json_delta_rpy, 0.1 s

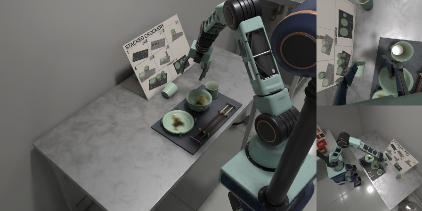R 579 -204 139, 28 -2 -96, -83 -50 -23, 84. Base. Camera -212 692 1041, 55 -47 -69, -66 -75 -2

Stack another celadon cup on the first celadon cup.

{"arm": {"position": {"x": 10.3, "y": 5.8, "z": -1.5}, "rotation": {"roll": 3.8, "pitch": 1.1, "yaw": -1.6}}}
